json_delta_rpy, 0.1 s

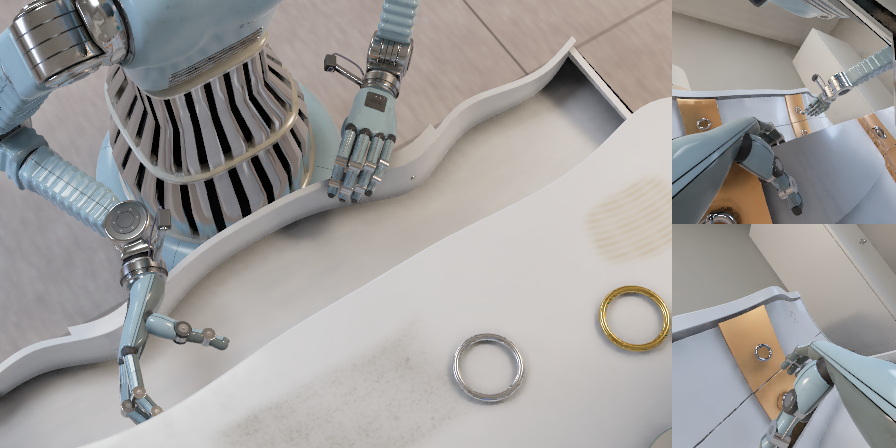R 522 -257 656, 84 50 -20, 53 -82 21, 108, tips 16 23 126, 25 155 127, 7 155 127, -11 156 122, -28 156 103. L 283 106 472, 35 -63 -69, -61 40 -68, 83, tips 16 -40 127, 25 -137 128, 6 -140 128, -11 -141 123, -27 -145 107. Camera 1054 -292 2020, -41 20 -89, 52 85 -5

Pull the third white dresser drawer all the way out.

{"right": {"position": {"x": 0.0, "y": -0.3, "z": 0.0}}, "left": {"position": {"x": 1.8, "y": 0.8, "z": 15.9}, "grip": 1.00, "thumb": {"thumb_x": 0.0, "thumb_y": 1.9, "thumb_z": -0.5}, "index": {"index_x": -0.4, "index_y": -1.7, "index_z": -0.6}}}
